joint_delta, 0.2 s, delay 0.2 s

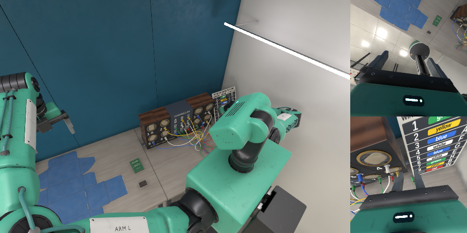R joints -18 71 -3 92 39 -38 47, 517 -684 221, 58 -27 -77, -43 -90 0, 29. L joints -18 137 33 87 134 -98 21, 527 396 781, 0 0 -100, 0 -100 0, 110. Torso joints 867. Base. Camera -34 391 1283, 50 -50 -70, -70 -71 1

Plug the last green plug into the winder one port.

R520489485485497504490500 L501500500501500500500500 B500500500
